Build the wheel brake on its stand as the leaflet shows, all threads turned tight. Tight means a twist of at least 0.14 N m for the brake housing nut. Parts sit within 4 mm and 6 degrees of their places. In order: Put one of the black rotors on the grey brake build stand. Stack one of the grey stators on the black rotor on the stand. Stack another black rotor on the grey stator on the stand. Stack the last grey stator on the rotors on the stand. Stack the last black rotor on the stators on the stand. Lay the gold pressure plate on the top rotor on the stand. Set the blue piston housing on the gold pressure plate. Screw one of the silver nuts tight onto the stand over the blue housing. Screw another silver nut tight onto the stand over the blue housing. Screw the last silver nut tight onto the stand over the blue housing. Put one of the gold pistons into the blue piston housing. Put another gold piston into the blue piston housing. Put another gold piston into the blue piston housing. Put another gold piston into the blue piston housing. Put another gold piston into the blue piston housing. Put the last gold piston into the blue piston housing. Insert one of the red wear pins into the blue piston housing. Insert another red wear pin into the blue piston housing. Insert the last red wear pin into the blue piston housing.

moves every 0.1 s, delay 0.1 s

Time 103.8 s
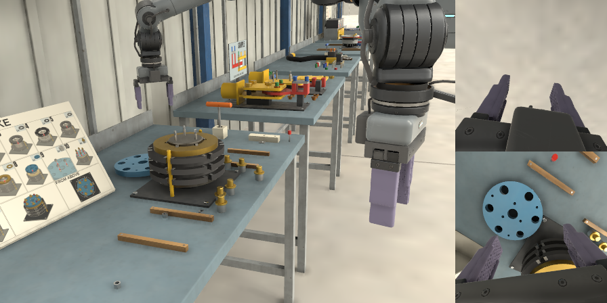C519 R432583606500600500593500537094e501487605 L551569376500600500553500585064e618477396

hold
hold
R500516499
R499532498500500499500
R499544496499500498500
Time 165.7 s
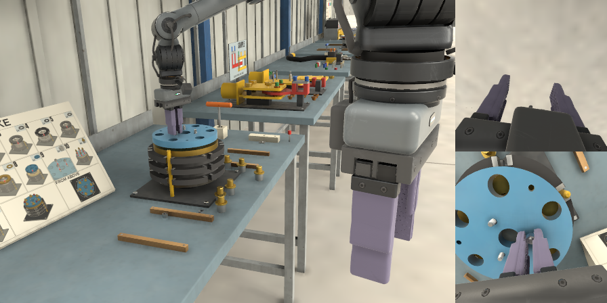C519 R455592554500600500427500432012e518491577 L532555329500600500554500584064e601463349

hold
hold
R502501500500500500510
hold
hold
R500501500500499500500
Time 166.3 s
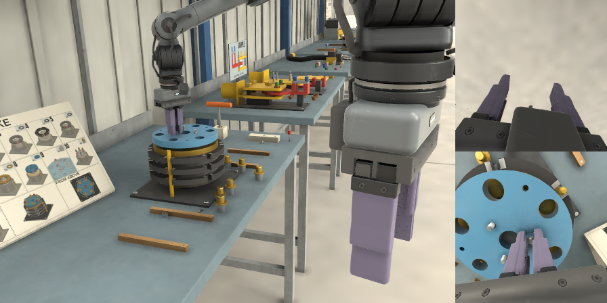C519 R456592554500600500424500436022e518492577 L533555329500600500554500584064e601463349

R499500500500489500500
R499499500500468500500
R500499500500453500500e494487500
R499500500500449500500
R500500500500448500500
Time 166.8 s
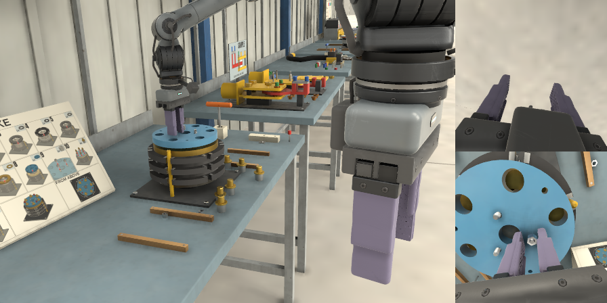C519 R456592554500600500457500410022e516488577 L533555329500600500554500584064e601463349

R500500500500448500500e492486498
R500500500500448500500
R500500500500448500500
R499500500500448500500e492487497
R500500500500448500500
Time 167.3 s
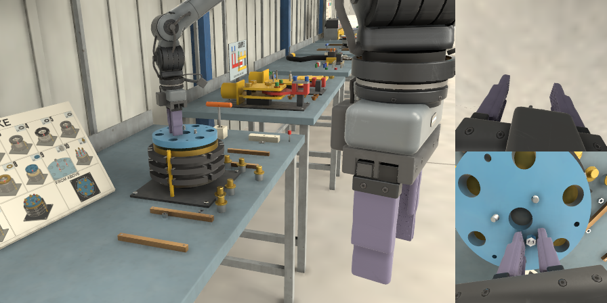C519 R456592554500600500553500415022e512479576 L533555329500600500554500584064e601463349

R500499500500448500500
R500499500500448500500e491486495
R499500500500447500500
R500501500500448500500e492489495
R500500500500448500500
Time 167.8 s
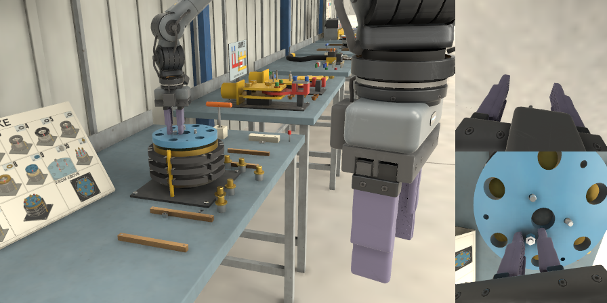C519 R456592554500600500599500510022e506471573 L533555329500600500554500584064e601463349

R500499500500448500500
R500500500500448500500e492490494
R500500500500448500500
R500500500500448500500e494491495
R500500499500448500500
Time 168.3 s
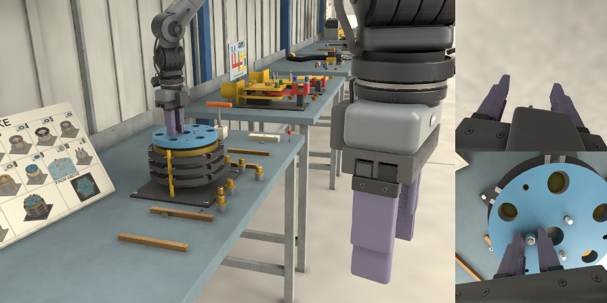C519 R456592554500600501545500589022e502465570 L533555329500600500554500584064e601463349

R500500500500448500500
R500500501500448500500e494491494
R500500500500448500500
R500500499500448500500
R500500500500447500500e494494494
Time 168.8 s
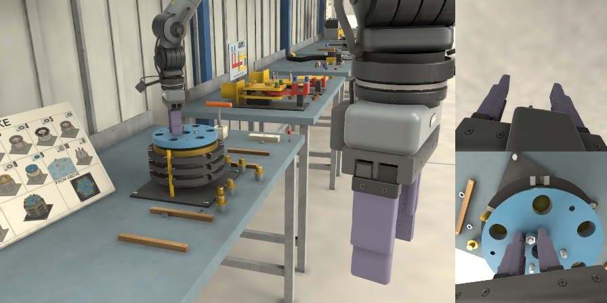C519 R456592554500600500449500586022e497460566 L533555329500600500554500584064e601463349

R500500500500448500500
R500500500500458500500
R500500500500479499500
hold
R500500501500500500500
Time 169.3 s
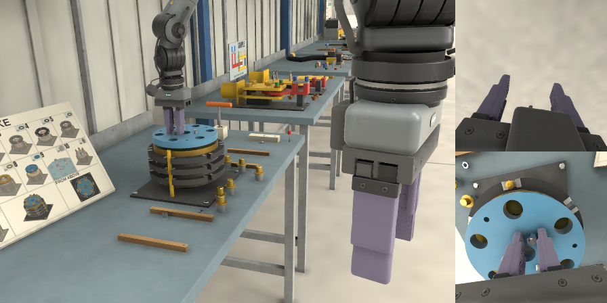C519 R456592554500600500406500533022e494458563 L533555329500600500554500584064e601463349

R500500500500500501478
hold
R500500500
hold
hold
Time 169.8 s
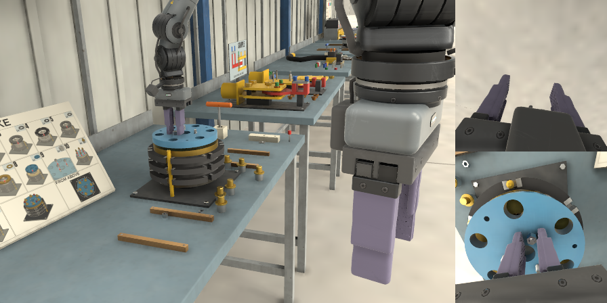C519 R456592554500600500406500533021e495458563 L533555329500600500554500584064e601463349

hold
hold
hold
R501500500500510499500
R501500500500531499500e506504506
R500500500500546500500
